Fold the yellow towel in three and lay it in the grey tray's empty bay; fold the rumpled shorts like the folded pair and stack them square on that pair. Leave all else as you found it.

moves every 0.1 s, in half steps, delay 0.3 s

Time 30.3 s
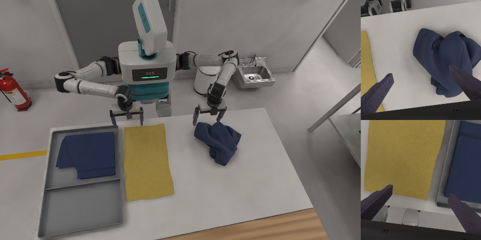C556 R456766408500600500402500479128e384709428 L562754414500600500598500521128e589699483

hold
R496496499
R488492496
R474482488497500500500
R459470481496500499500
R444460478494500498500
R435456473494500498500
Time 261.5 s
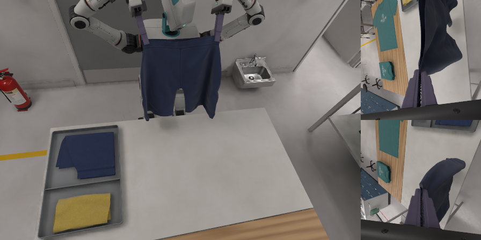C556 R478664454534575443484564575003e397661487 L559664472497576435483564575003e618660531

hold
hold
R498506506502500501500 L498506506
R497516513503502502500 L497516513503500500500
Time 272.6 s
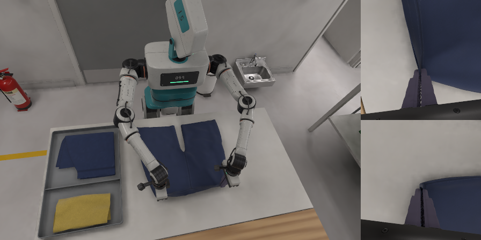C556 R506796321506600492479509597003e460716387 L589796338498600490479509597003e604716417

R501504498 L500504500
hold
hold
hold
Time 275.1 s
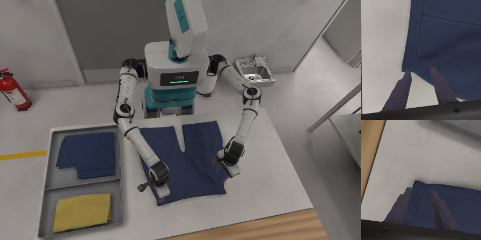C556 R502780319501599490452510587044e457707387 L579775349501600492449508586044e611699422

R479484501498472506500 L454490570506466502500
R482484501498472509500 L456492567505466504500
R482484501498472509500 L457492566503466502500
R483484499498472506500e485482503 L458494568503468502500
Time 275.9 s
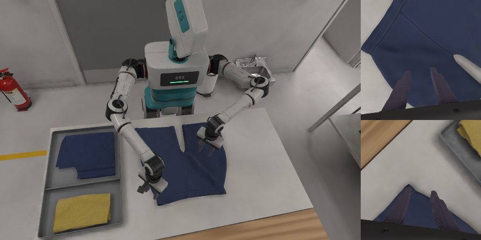C556 R493773319496599486419505558044e450702388 L558770379501600496413503550044e615689428

R487490500498478506500 L465498559502474501500
R491492498499484504500 L476498542502482501500
R494496498500492503500 L485500526502490501500
hold
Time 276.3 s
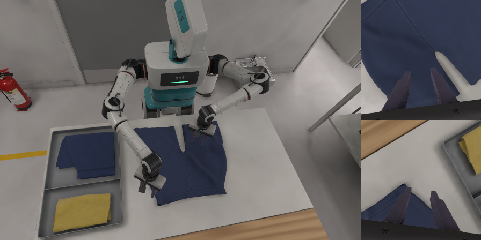C556 R489770319494599484409501542044e447700389 L550769394501600499404501529044e614684429

L499500504502498501500
R500500500500500500500 L500500500
hold
B500500501
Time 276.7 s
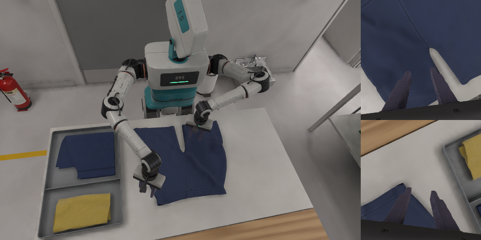C556 R489770319493598484408500539044e447700389 L548769397500600499403500524044e613683429

B498500511
B496500529
R503498502 L503500502 B495500544
R504498501 L503500502500500500500 B494500549
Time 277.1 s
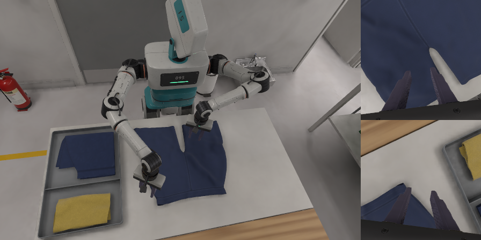C556 R490770319494598484407500537044e448700388 L549770398500600500403500523044e614683430

R503500500 B494500543
B496500527
hold
R494502498 B500500501
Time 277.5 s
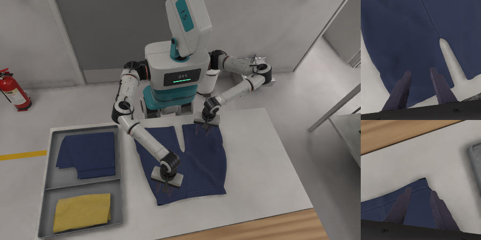C556 R514770320496598483403500525044e462700383 L560770406500600500400500510044e620683447

B500500501
L500500500 B500500504
B500500506
B499500507
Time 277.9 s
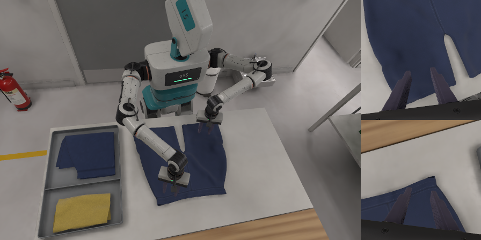C556 R516770320496598483403500523044e463700382 L562770407500600500400500508044e621683449

B499500509
B499500510
B499500511
B498500512
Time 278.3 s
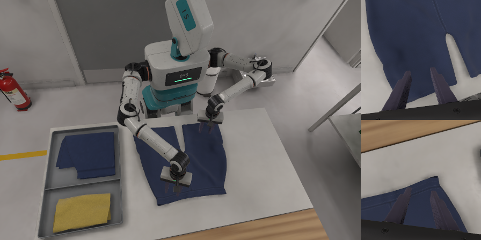C556 R519770321496598483402500521044e465700381 L563770409500600500400500506044e622683452

B498500514
B498500515
B498500515
B498500515
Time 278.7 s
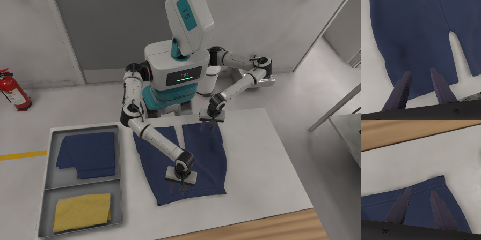C556 R526770322497598483401500517044e469700380 L566770411500600500400500502044e623683457

B498499516
B498499517
B498500518
B498501518
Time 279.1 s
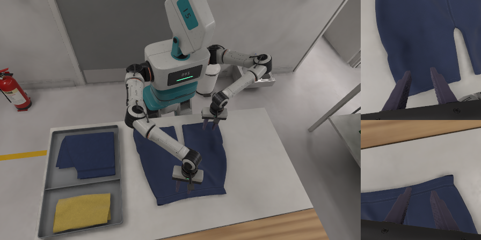C556 R533770323498598483401500512044e474700379 L569770415500600500400500497044e624683463

B498500518
B498500517
R500500500 B498500517
B498500517
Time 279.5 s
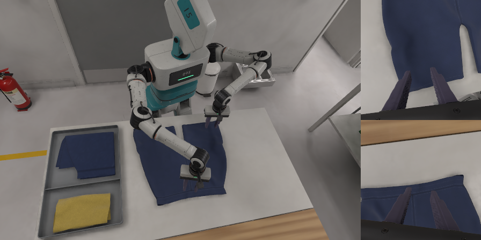C556 R542770325499598483400500507044e480700378 L573770419500600500400500492044e625683470

B498500517
B498500516
B498500515
B498500514
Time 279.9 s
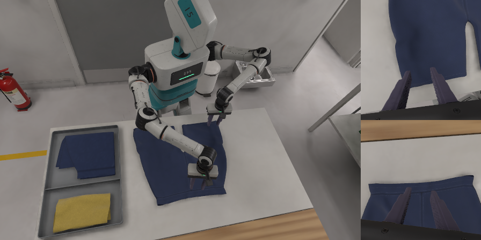C556 R551770328500598483400500502044e486700377 L577770423500600500401500487044e626683476

B498500513
B498500512
B498500511
B499500510
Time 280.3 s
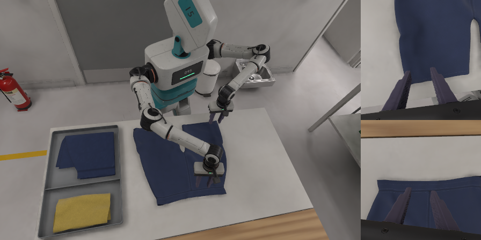C556 R557770331500598483400500497044e490700377 L579770426500600500402500482044e626683482

B499500509
B499500507
B499500506
B500500504
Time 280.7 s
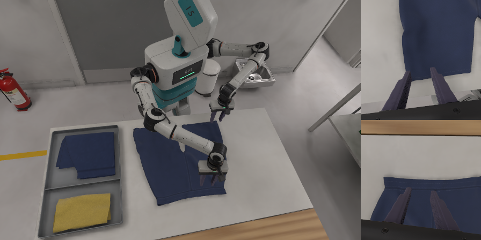C556 R562770333501598483400500494044e494700377 L581770429500600500402500479044e626683486

B500500503
hold
hold
hold
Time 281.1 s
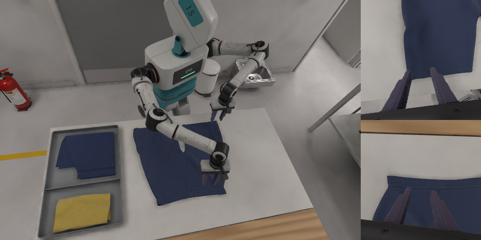C556 R564770334501598483400500493044e495700377 L582770430500600500402500478044e626683488

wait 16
R503500500501504498500 L502500501500496500500
R506502502502508497500 L502502504500492500500
R513506503504514491500 L505504506500484500500
R518506503505522486500 L507506510500476500500
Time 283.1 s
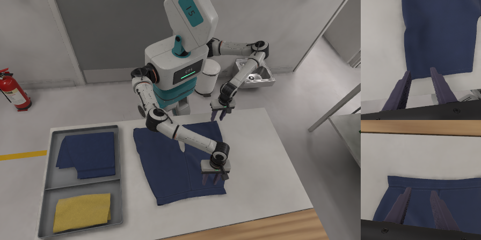C556 R564770334501598483400500493044e495700377 L582770430500600500403500478044e626683488

R520508503508528486500 L509508512500470500500
R525510504509532484500 L507510513500466500500
R526514502509532482500 L510514513500464500500
R525514504509532482500 L510514513500464500500
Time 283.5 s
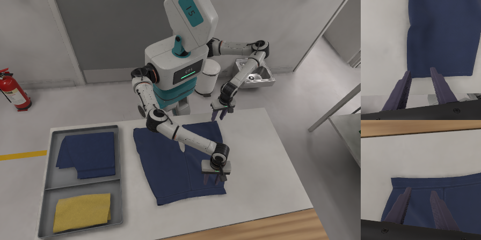C556 R567771334506599486400507507044e496701377 L583771432500600500407500464044e627683490

R525512504509532482500 L507514513500464500500
R524514501509532482500 L507516510500464500500
R524516501509532482500 L507516510500464500500
R524516501511532483500 L509516512500464500500
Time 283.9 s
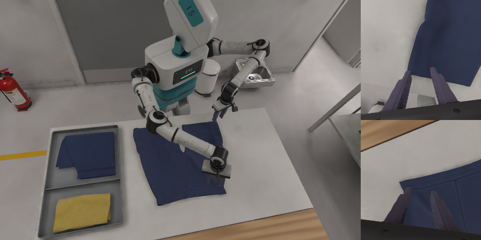C556 R573774335516598490407518531044e495704376 L585773435500600500420500440044e628683492

R522516501511532486500 L507516510500464500500e499494504
R520516500513532487500 L506518509500464500500
R520518503517532488500 L506520509500462500500
R520520503520530490500 L507522510501462498500
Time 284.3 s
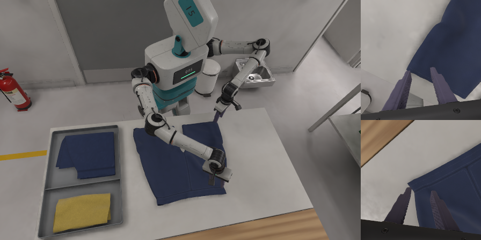C556 R578777335526596492420526555044e494708375 L587777437500600500439500420044e629683494

R520522503520530490500 L507522508500462500500
R520524503522530491500 L504524508500462500500
R519524502522530491500 L504526508500462500500
R519524502520528493500 L507528508500462500500
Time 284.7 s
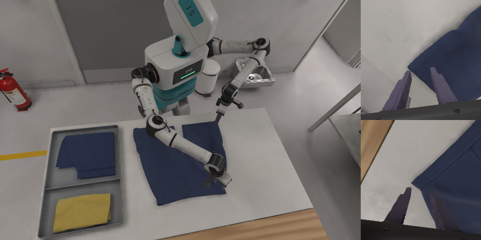C556 R582781336533594498438523575044e496712376 L588781439500600500464500407044e629683494

R520526500519530492500 L505528506500462500500
R520526500519530492500 L504528508500464500500
R514526501519526492500 L502528507500466500500e496502492
R513522500516522492500 L502524504500470500500
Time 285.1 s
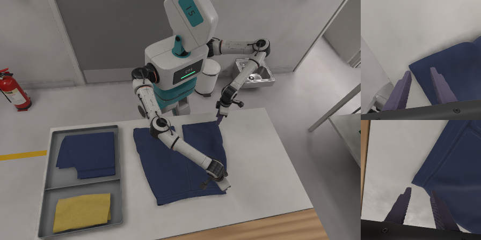C556 R587787336539592505458513590044e501717378 L589787441500600500493500400044e629685493

R510516500511516496500 L502516501498480499500
R507508500507510498500 L503510502500488500500
L502504501
R501502498
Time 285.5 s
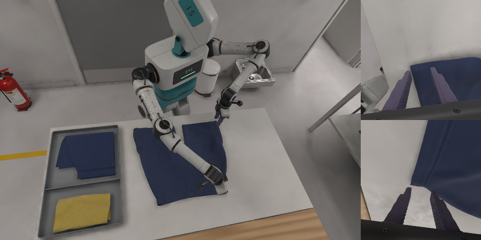C556 R590792336545589509476502597044e503722379 L590793442500600500517500401044e629685492

R501500498500500500500
R500500500
hold
R500502500 L500504500
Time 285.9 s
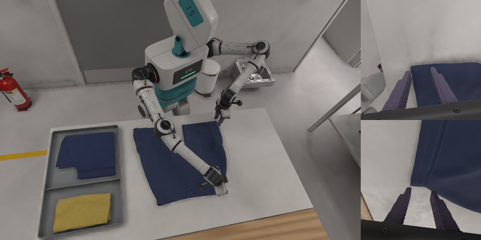C556 R591793336546588510479500598044e504723380 L590794442500600500521500402044e629686492

R501506498 L500508500
R501514498 L500514500
R503518500 L502518501
R504520498 L502522501500500497500
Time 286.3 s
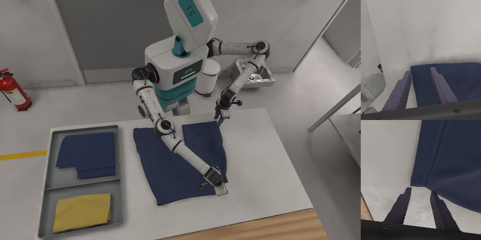C556 R591793336546588510479500598044e505723380 L590794442500600500520500402044e629686492

R503520500 L503520500e505520494
R501516498 L501516498e512526501
R501510498 L502510501e509524502
L500504500
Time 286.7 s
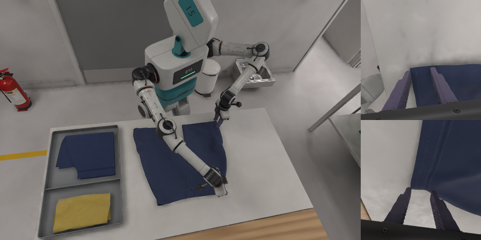C556 R591797336546588510479500598044e508725382 L590798443501600500520500402044e629689490

R500502500
L500500500
hold
hold
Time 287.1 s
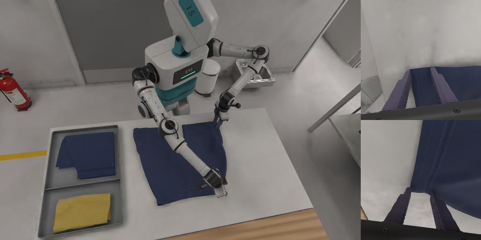C556 R591799336546588510479500598044e509726383 L590800442501600500520500402044e631692490

R500502500 L500502500
R500506500
R500508500 L500504500
R500508500
R500508500
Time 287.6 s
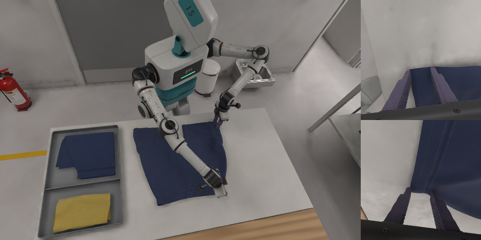C556 R591799336546588510479500598044e509727383 L590800442501600500520500402044e631692490

L500502500
R500508500 L500504500
L500504500
hold
